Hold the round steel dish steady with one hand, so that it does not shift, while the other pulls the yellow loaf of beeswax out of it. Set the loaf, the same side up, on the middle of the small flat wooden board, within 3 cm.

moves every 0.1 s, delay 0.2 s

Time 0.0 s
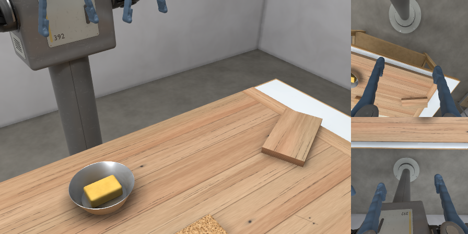C534 R437572454500600500429500430124e373531405 L481578498500600500571500570124e540540550

hold
R500502496 L499501494500498501500
R499505488501501499495 L498504485500495502497
R498510475502503497500 L496508468501490504500
R497515462503505495487 L494512451501484506500
R497519452504506493500 L492515437501480508492
R497521447505507492485 L491517430501478509484
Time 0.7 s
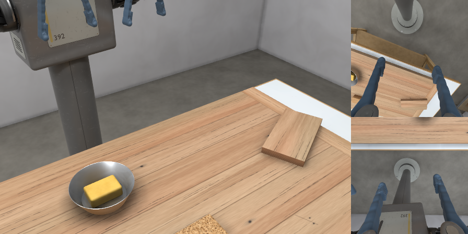C534 R437574449501600501427502431114e371532404 L480580492497600501567501574121e540541547

R497522445505507492500 L491518427500477510500
R497523444504507492486 L491519427500476510491
R497524445504507493500 L491520427500476510500
R497524445504507493485 L491520427500476510492
R498525445504507493500 L490521426500476510500e483529456
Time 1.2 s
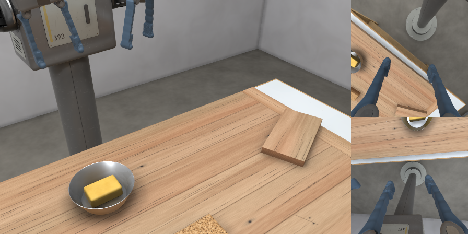C534 R436582429512599508422514439079e355544399 L477586465485599500541506591096e537548528

R498525445504507492485 L491521426499476509492e481529457
R499526446504507492500 L491522427499476509500
R499527446504507492486 L491522427500476509491
R500528447504507492500 L490524427500476510500
R501530447504507493486 L490525427500476510492
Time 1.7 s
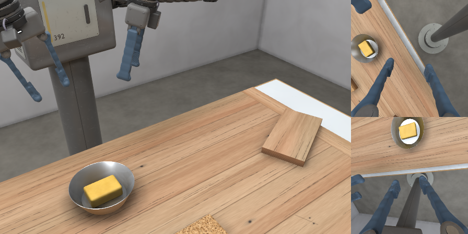C534 R435592407523596513419526448045e342556398 L473595436473596494508508599076e530558511

R502531448504507493500 L490526428499476510500
R503533450504507493497 L490527429499476509500
R504535452504507492500 L490530430500476509500
R506538454504507492500 L490532431500476509500
R509541460504507492500 L489537435500476510500
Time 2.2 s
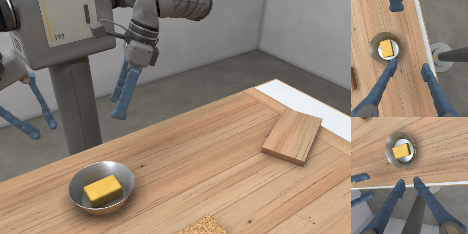C534 R436604386534593517418538457022e337565398 L470605407463592485475506597064e518567495

R513544467504507493500 L489541441499476509500
R514540478502505494500 L491540453499481507500
R513532488501503496500 L493534468499488504500
R509521496 L496523482499494502500
L497512492
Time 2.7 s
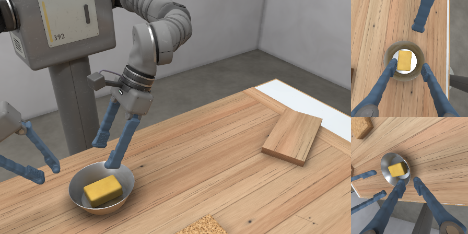C534 R440621372544588519419548467022e337574397 L465620384458587475447500585064e502577483

L499505497
hold
hold
R501502500 L500501500
R506510501 L499508499
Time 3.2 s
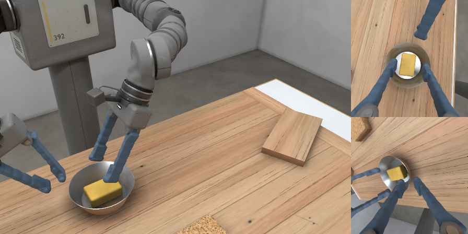C534 R442624372545587518419549467022e338576397 L465624381458587473444500583064e499580481

R511520503 L498516498
R516528504 L497525496e493516498
R517531505 L496529495
R515527505 L496531496
R510520504500501500478 L496528496
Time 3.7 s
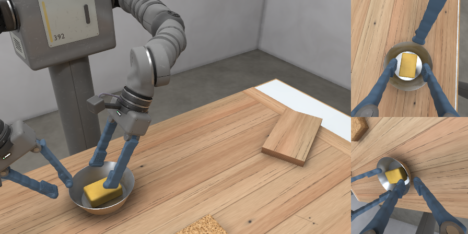C534 R445630373545587518419548467022e340578397 L464629380458587472445500583064e498582481

R506511503 L497522498
R503505501 L498515498
L499509499
hold
hold
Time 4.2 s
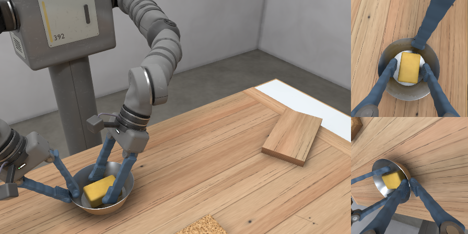C534 R449637374545587518419548468002e343582396 L463639379458587472444500583064e495587480

L500500500500500500479
hold
hold
hold
hold
hold
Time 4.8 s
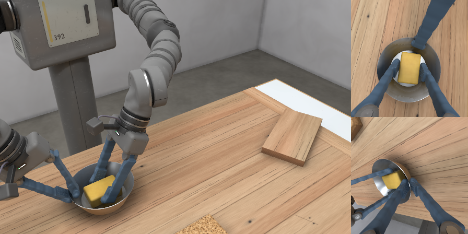C534 R449637374545587518419548468002e343582396 L463639379458587472445500583049e494588480

L500499500
L500496500500500500490
L501491500
L501482500
L502473501
L503466502
L504462503
L504466504
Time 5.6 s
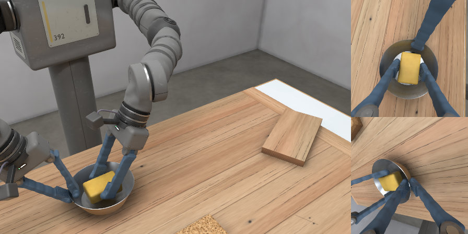C534 R449637374545587518419548468002e343582396 L463635379458587472444500583049e495586480

L504473503
L503484502
L502492501
hold
hold
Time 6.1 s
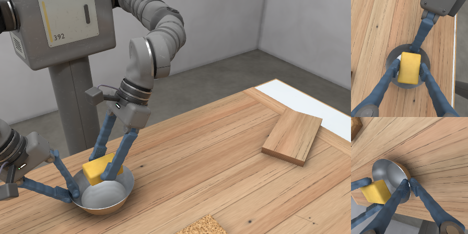C534 R449637374545587518419548468002e343582396 L464623380458587472444500583049e497579481

hold
L509500504500499500500
L520500509500498500500
L539500517500493500500
R500500500500500500516 L553500523500488500500e547515532
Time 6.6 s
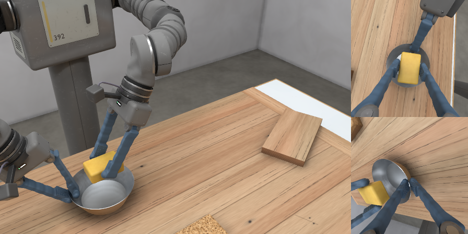C534 R449637374545587518419548468002e343582396 L466622381459587472444500583049e498578481

L564500528500483500500
L569500530500481501500
L570500531500481501500
L570499530500481500500
L570499530501481500500
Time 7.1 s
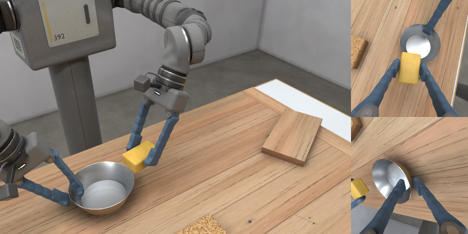C534 R449637374545587518419549468022e343582396 L488622390465586464430500571049e515583493

L570499530501481500500e532507541
R498496499 L570500531501480500500
R495490498 L571500531500480500500
R489480496 L570500531500480500500
R483471494 L571500531500481500500
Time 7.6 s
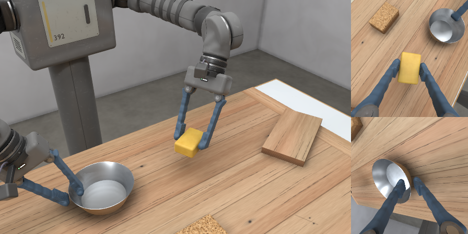C534 R449636374545587518419549468022e343582396 L515622403475587457413500550049e530586510

R479465492 L570500531500481500500
R477461491 L570500531500481499500
R475460490 L570500531500480499500
R475461491 L571500531501480499500
R478468492 L571500531501480500500
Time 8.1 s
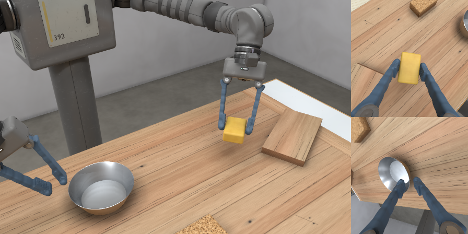C534 R442624371545587518419549468022e339577397 L544622415487586451403500525049e539587525

R484476494 L571500531500481500500e508499522
R490486496 L570503531500483500500e506501519
L567509530500486500500
L556520526500491499500
L543527520500495499500
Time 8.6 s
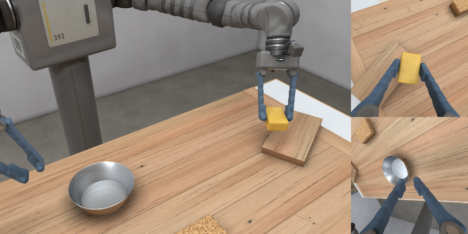C534 R434613368545587518419549468022e334572398 L572623427500587450400500499049e543586535

L526528512
L514523506
L505515502
hold
L500502500
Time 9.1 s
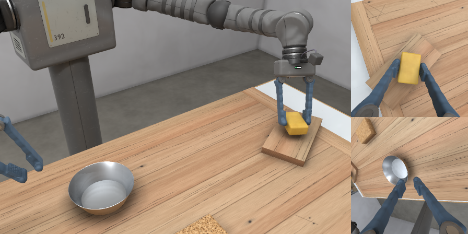C534 R434613368545587518419548468022e334572398 L586632434503587450400500493049e543589538

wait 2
L500501500
L500503500
L500504500
L500505500
L500505500
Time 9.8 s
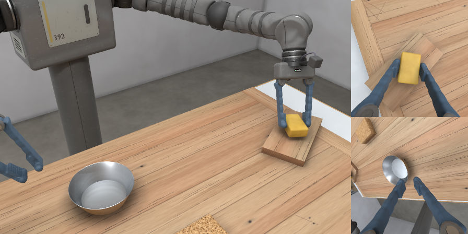C534 R434613368545587518419548468022e334572398 L586633434504587450400500493049e543590538

L500505500
L500505500
L500505500
L500506500
L500500500
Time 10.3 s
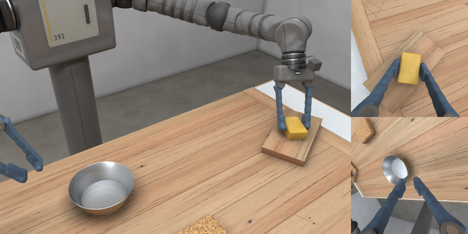C534 R434613368545587518419548468022e334572398 L586635434504587450400500493049e543591538

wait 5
L500500500500500500516
hold
hold
hold
hold
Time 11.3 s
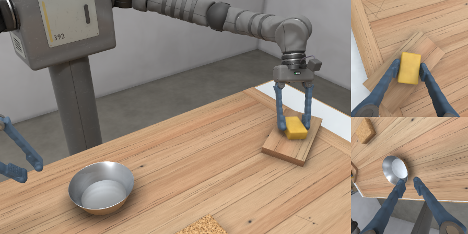C534 R434613368545587518419548468022e334572398 L586635434503587450400500493049e543591538

hold
L500499500
L500491501
L500479502
L500461505
L499448509
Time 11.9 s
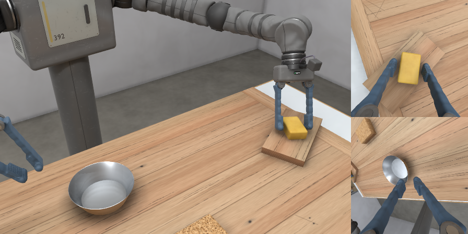C534 R434613368545587518419548468022e334572398 L586635434504587450400500493065e543591538

L499445511
L499452512
L499468509
L500483506
hold
